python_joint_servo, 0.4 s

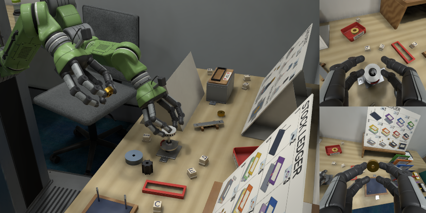R joints 23 -32 73 93 152 95 -139, 542 -391 310, 75 -31 -58, -18 -94 28, 22, tips 19 -18 147, 18 20 147, -18 15 145, -18 -15 145. L joints -35 20 19 63 155 66 -99, 648 -174 98, 64 -33 -70, -46 -89 0, 37, tips 18 26 146, 18 -27 147, -18 -27 147, -18 28 147. Torso joints 729. Base. Camera 896 -1098 741, -25 82 -51, 96 27 -3
right.servo_j([0.396, -0.561, 1.280, 1.620, 2.646, 1.651, -2.422])
right.gripper.move(0.022)
right.move_thumb(0.019, -0.018, 0.147)
right.move_index(0.018, 0.020, 0.147)
right.move_middle(-0.018, 0.015, 0.145)
right.move_ring(-0.018, -0.015, 0.145)
left.servo_j([-0.616, 0.350, 0.329, 1.092, 2.711, 1.146, -1.727])
left.gripper.move(0.037)
left.move_thumb(0.018, 0.026, 0.146)
left.move_index(0.018, -0.027, 0.147)
left.move_middle(-0.018, -0.027, 0.147)
left.move_ring(-0.018, 0.028, 0.147)
torso.move(0.729)
base.move(0.000, 0.000, 0.000)

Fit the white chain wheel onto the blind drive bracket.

right.servo_j([0.396, -0.561, 1.280, 1.621, 2.646, 1.651, -2.422])
right.gripper.move(0.007)
right.move_thumb(0.019, -0.015, 0.146)
right.move_index(0.018, 0.017, 0.146)
right.move_middle(-0.018, 0.017, 0.146)
right.move_ring(-0.018, -0.017, 0.146)
left.servo_j([-0.617, 0.365, 0.262, 1.037, 2.746, 1.006, -1.664])
left.move_thumb(0.018, 0.027, 0.146)
left.move_index(0.018, -0.026, 0.147)
left.move_middle(-0.018, -0.016, 0.144)
left.move_ring(-0.018, 0.017, 0.145)
